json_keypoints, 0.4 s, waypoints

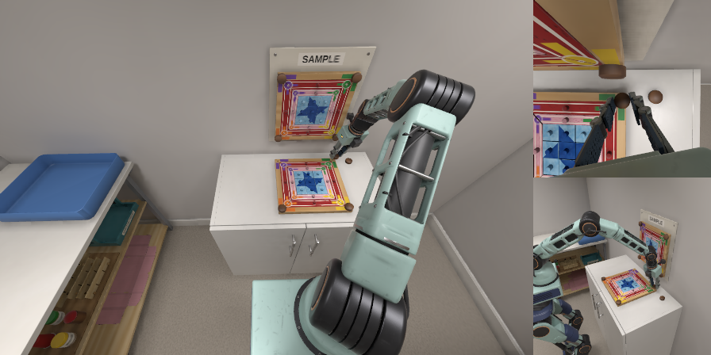R 664 -216 867, 26 7 -96, 27 -96 0, 33. Base. Camera -4 134 1509, 63 -1 -77, -2 -100 0
{"arm": {"points": [632.9, -224.9, 982.6, 657.2, -190.7, 867.1, 671.2, -241.7, 867.0]}, "base": [0.0, 0.0, 0.000]}

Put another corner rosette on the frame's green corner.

{"arm": {"points": [632.5, -219.4, 978.4, 661.7, -200.6, 863.1, 667.0, -219.8, 863.0]}, "base": [0.3, 0.1, 0.001]}
